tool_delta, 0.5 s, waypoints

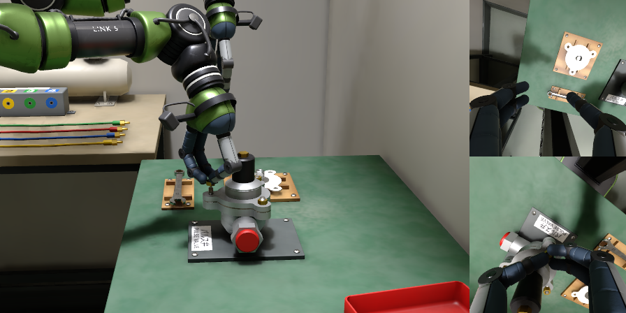R -37 353 923, 0 100 0, -66 0 75, 0, tips 0 -7 129, 12 8 131, -12 9 131. L -27 256 1246, 0 100 0, 24 0 -97, 58, tips 0 38 145, 12 -37 146, -12 -37 146. Base. Camera 457, 0 32 95, 100 0 0

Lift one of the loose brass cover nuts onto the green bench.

R508503491t500507496i500494496m500493496 L500500500500500500501t500500500i500500500m500500500 B500500500
